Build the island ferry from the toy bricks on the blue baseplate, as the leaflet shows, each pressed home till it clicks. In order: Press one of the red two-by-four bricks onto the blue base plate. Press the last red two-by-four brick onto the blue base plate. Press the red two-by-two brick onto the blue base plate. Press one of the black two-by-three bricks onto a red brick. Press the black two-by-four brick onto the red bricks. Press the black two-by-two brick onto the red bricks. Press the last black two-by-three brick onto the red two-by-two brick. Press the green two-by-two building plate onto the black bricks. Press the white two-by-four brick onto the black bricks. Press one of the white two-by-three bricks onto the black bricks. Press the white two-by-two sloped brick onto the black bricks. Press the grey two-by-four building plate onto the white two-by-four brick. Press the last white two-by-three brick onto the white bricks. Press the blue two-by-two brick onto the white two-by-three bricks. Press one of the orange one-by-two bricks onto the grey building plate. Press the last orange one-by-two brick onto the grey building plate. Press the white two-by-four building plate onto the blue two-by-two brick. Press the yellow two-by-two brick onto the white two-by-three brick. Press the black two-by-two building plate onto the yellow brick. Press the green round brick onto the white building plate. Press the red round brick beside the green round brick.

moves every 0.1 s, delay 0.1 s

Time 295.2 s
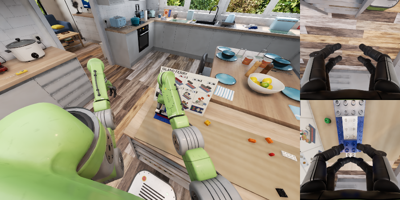C548 R524646357502600500458500409025t518480646i518522646m482506642r482495641e538601284 L428636372500600500458500409043t518530646i518471646m482470646r482530647e451599303

R500501498500500498500i504469486
R500501498500500499500i504469486
R501501498i504469486
R501501498i504469486
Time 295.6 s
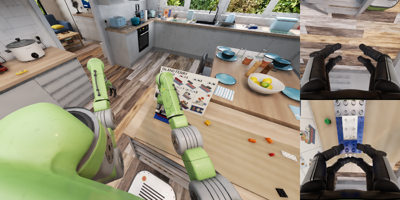C548 R524647357504600499459500409025t518480646i518522646m482506642r482495641e537601284 L428636372500600500458500409043t518530646i518471646m482470646r482530647e451599303

Ri504469486
R500501498i504469486
Ri504469486
R501500497i504469486
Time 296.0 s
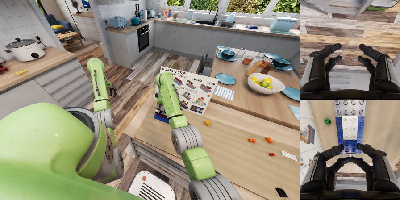C548 R524648357504600499459500409025t518480646i518522646m482506642r482495641e537601284 L428636372500600500458500409043t518530646i518471646m482470646r482530647e451599303

R502499498i504469486
Ri504469486
R501499499i504469487
R500500499i504469487
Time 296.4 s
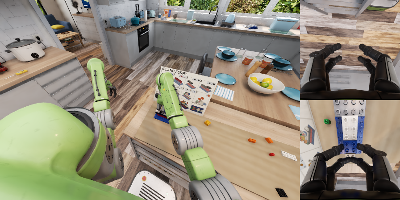C548 R524648357504600499459500409025t518480646i518522646m482506642r482495641e538601284 L428636372500600500458500409043t518530646i518471646m482470646r482530647e451599303

R500501499i504469487
R500502498i504469486
R500505498i504469486
R501509498i504469487
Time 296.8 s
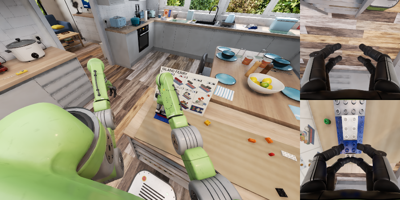C548 R524648357504600499459500409025t518481646i518522646m482506642r482495641e537601284 L428636372500600500458500409043t518530646i518471646m482470646r482530647e451599303

R501511498i504469487
R501512498i504469486
Rt499521491i504468486m500486492
Rt500521491i500467485r500514492
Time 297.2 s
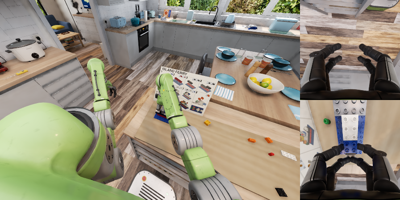C548 R524649358504600499459501409025t518481646i518522646m482506642r482495641e537602285 L428636373500600500458500409043t518530646i518471646m482470646r482530647e451599304

Rt500522490i500466485m500484491r500515491
hold
Rt500522490i500465484m500483491r500516491
Rt500523490i500464483m500483490r500517490
Rt500518493i500472489m500487493r500513493
R500507497t500506498i500490498m500495498r500505498
R500504497t500499500i500500501m500501500r500499500
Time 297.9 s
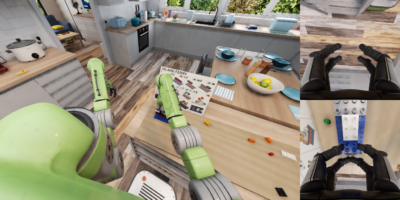C548 R524649358505600499459501409025t518481645i518523646m482506642r482495641e537602285 L428636373500600500458500409043t518530646i518471646m482470646r482530647e451599304

R500502497t500499500i500501500m500501500r500499500
R501500498t500499500i500501500m500501500r500499500
R501498497t500498500i500502500m500502500r500498500
R500498497t500494500i500505500m500508501r500492501
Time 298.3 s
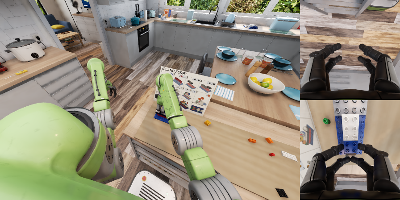C548 R524650357504600498459500409030t519479646i518525646m482508642r482493642e537602283 L428636372500600500457500409043t518530646i518471646m482470646r482530647e451599303

Rt500491500i500508500m500517503r500482503
Rt500493501i500506500m500517504r500482504
Rt500497501i500501500m500513503r500486503
Rm500507502r500492502
